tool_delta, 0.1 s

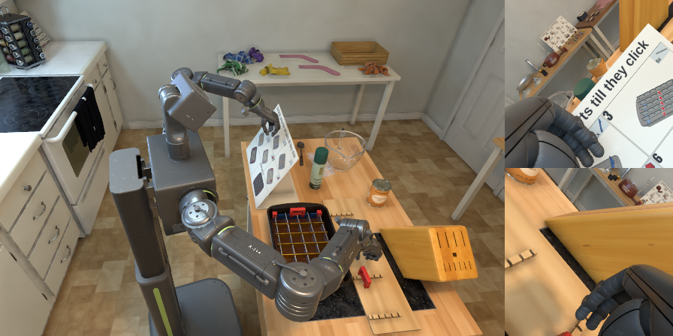R 386 876 604, -5 100 0, 95 5 31, 20, tips 13 23 105, 20 56 105, 5 56 105, -8 34 55, -18 32 50. L 94 721 1086, 6 100 -1, -99 6 11, 9, tips 13 -29 104, 20 -50 106, 5 -50 105, -8 -33 55, -18 -33 50. Base. Camera 1894, 2 64 77, 100 -3 0

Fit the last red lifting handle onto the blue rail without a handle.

R470511521500500517499t499500500i500500500m500499500r500500500l500500500 L500500500500500500501t500501500m500500500r500500500l500500499 B500500500
